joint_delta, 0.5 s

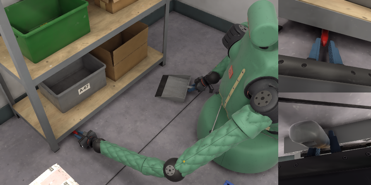R joints -65 45 -1 140 -29 -52 81, 241 -416 31, 64 -24 -73, 35 94 0, 22. L joints 46 13 -64 54 122 -4 104, 1020 -67 31, 73 -63 -27, -66 -75 0, 22. Torso joints 43. Camera 663 1032 1548, -2 -69 -73, -100 5 -2

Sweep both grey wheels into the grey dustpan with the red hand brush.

R499497501500493503502478 L491392663360483410357479
